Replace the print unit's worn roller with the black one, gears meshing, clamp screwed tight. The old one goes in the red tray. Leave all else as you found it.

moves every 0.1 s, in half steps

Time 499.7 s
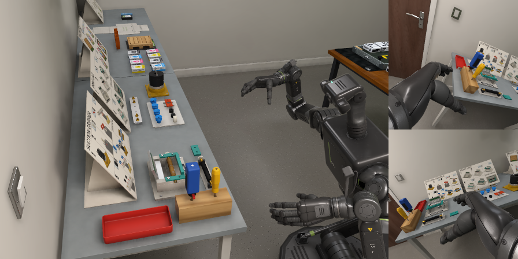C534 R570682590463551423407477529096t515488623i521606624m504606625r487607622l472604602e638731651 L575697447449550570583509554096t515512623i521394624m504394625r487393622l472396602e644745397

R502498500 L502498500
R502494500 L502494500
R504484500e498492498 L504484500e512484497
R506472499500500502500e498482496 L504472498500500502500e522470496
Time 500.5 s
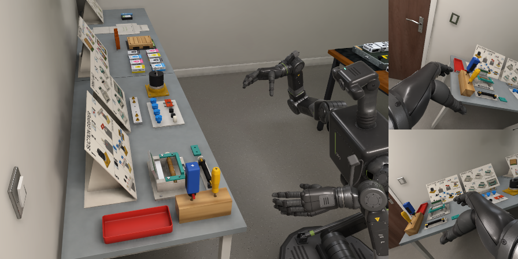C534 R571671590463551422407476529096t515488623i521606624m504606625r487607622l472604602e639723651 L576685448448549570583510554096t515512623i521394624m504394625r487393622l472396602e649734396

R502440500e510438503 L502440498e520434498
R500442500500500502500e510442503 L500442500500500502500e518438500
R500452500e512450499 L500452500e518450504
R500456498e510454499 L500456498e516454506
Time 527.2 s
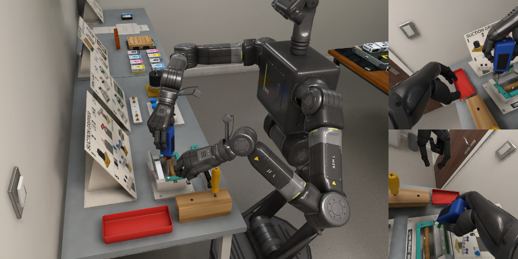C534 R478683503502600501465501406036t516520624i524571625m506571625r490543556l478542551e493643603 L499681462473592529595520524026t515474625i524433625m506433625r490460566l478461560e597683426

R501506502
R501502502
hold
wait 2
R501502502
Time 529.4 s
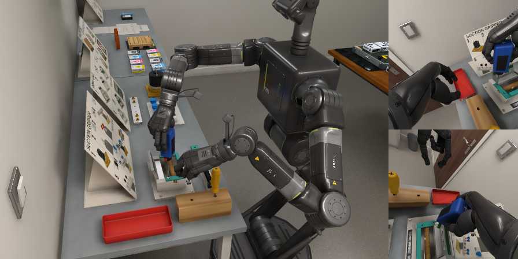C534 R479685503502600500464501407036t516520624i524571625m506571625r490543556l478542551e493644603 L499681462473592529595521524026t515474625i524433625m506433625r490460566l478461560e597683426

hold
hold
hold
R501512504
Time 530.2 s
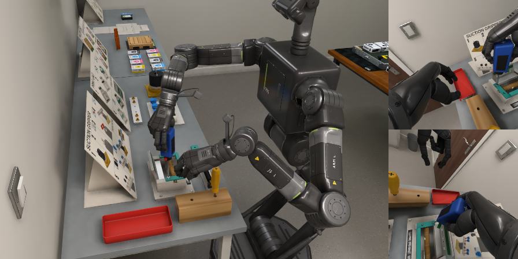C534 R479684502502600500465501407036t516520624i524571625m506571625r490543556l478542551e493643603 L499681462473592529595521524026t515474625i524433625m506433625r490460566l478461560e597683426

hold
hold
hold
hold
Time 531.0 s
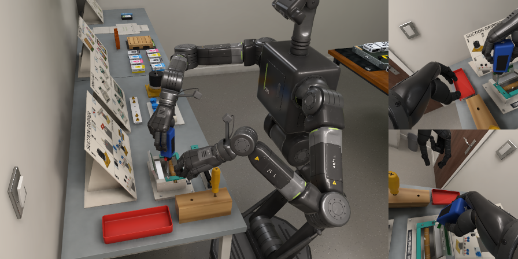C534 R479684502502600500465501406036t515520624i524571625m506571625r490543556l478542551e493643603 L499681462473592529595521524026t515474625i524433625m506433625r490460566l478461560e597683426

hold
hold
R500506506
R500500506
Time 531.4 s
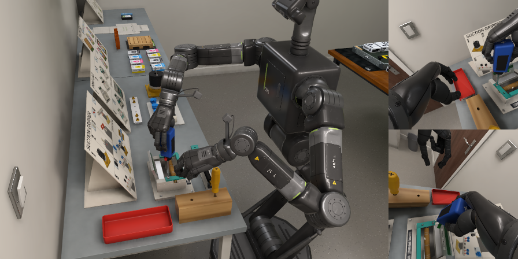C534 R479684503502600500465501406036t515520624i524571625m506571625r490543556l478542551e493643603 L499681462473592529595521524026t515474625i524433625m506433625r490460566l478461560e597683426

R501494504
R501486504
R500466506498500499500
R498450516
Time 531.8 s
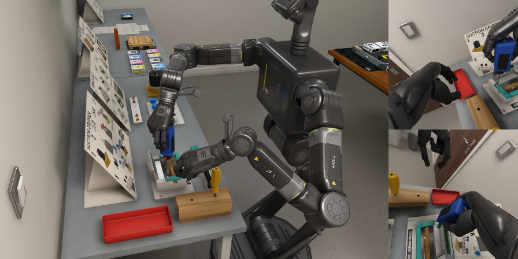C534 R478682503502600500465501406036t515520624i524571625m506571625r490543556l478542551e493642604 L499681462473592529595520524026t515474625i524433625m506433625r490460566l478461560e597683426

R489456551
R479474588
R470488614
R470496622e521502601
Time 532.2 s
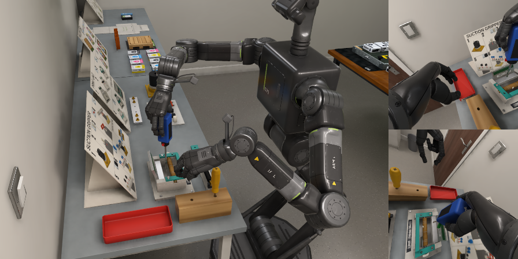C534 R476677514502600500465501407036t515520624i524571625m506571625r490543556l478542551e495641617 L499681462473592529595520524026t515474625i524433625m506433625r490460566l478461560e597683426

R471502619501500498500e527502596
R475508605e531506589
R484520570e523514555
R493530535e513516528
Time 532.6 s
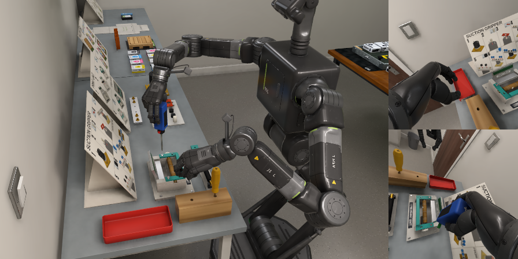C534 R469679538503600499464500407036t515520624i524571625m506571625r490543556l478542551e500643634 L499681462473592529595520524026t515474625i524433625m506433625r490460566l478461560e597683426

R499524510e504510507
R501510502500500500500
hold
hold
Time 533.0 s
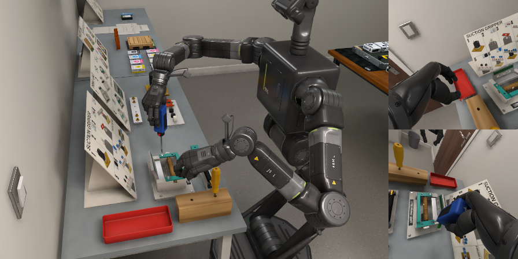C534 R469682539503600500465501407036t515520624i524571625m506571625r490543556l478542551e501644635 L499681462473592529595520524026t515474625i524433625m506433625r490460566l478461560e597683426

hold
R502500499
R503504497
R503508497
R502506499
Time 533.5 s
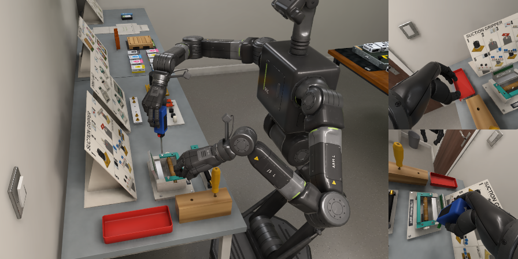C534 R469684538503600500464501407036t515520624i524571625m506571625r490543556l478542551e501645634 L499681462473592529595520524026t515474625i524433625m506433625r490460566l478461560e597683426

hold
R503498503
hold
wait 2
R502500501
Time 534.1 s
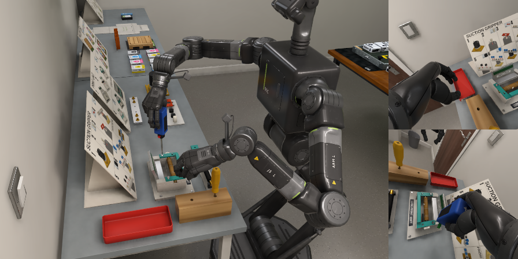C534 R469685538503600500464501407036t515520624i524571625m506571625r490543556l478542551e501645634 L499681462473592529595520524026t515474625i524433625m506433625r490460566l478461560e597683426

R502504501
R502510501
R501512502
R503512503
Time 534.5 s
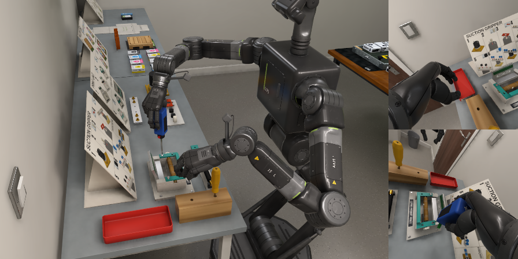C534 R469685538502600499464500407036t515521624i524571625m506571625r490543556l478542551e501646634 L499681462473592529595521524026t515474625i524433625m506433625r490460566l478461560e597683426

hold
R501512502
hold
hold
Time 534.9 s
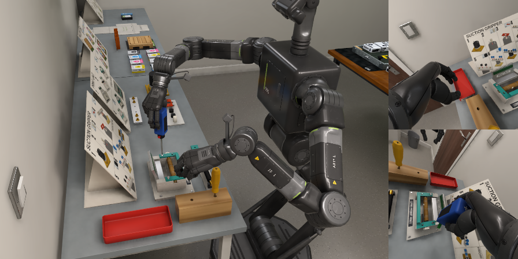C534 R469685538502600499464500407036t515521624i524571625m506571625r490543556l478542551e501646634 L499681462473592529595521524026t515474625i524433625m506433625r490460566l478461560e597683426

hold
R501514502
hold
hold
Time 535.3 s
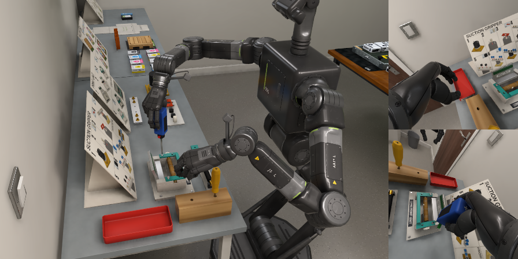C534 R469685538502600499464500407036t515521624i524571625m506571625r490543556l478542551e501646634 L499681462473592529595521524026t515474625i524433625m506433625r490460566l478461560e597683426

R503514505t505539485
R501512504
hold
hold
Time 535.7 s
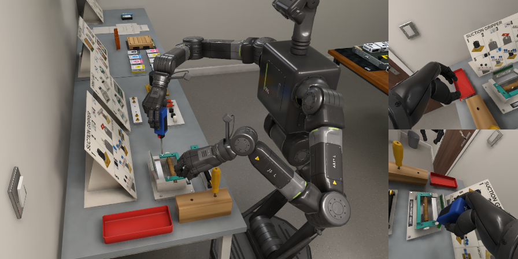C534 R469685538502600499464500407036t516521624i524571625m506571625r490543556l478542551e501645634 L499681462473592529595521524026t515474625i524433625m506433625r490460566l478461560e597683426

hold
R503512503
hold
hold
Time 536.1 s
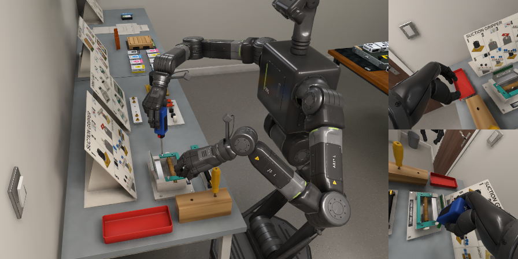C534 R470684538502600499464500407036t516521624i524571625m506571625r490543556l478542551e501645634 L499681462473592529595521524026t515474625i524433625m506433625r490460566l478461560e597683426

hold
hold
R501512502
hold
